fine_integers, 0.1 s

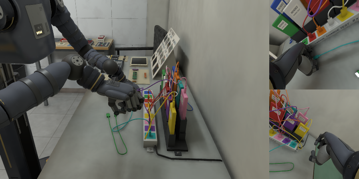R 475 -226 913, 30 0 -95, 95 -1 30, 12, tips 17 28 107, 17 66 108, 7 43 74, -10 40 66, -22 39 60. L 457 142 739, 0 0 -100, -99 -15 0, 7, tips 17 -31 106, 18 -62 108, 7 -44 74, -10 -40 66, -21 -39 60. Base. Camera 517 -775 1265, -5 90 -44, 100 6 1
47495,-22573,91279,20654,20522,3110,1162,1749,2808,10671,1733,6604,10781,657,4336,7384,-1016,4025,6633,-2163,3875,5962,45659,14168,73859,23842,-20436,-59,692,1744,-3120,10644,1780,-6236,10774,650,-4387,7436,-1015,-4019,6635,-2137,-3925,5981,0,0,0

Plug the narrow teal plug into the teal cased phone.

47469,-22556,91270,20653,20523,3110,1204,1748,2721,10656,1714,6657,10838,656,4342,7349,-1023,4048,6564,-2135,3870,5970,45354,14178,73475,23830,-20455,-49,734,1733,-3052,10609,1771,-6289,10851,646,-4339,7417,-975,-4023,6618,-2103,-3923,6005,3,0,1
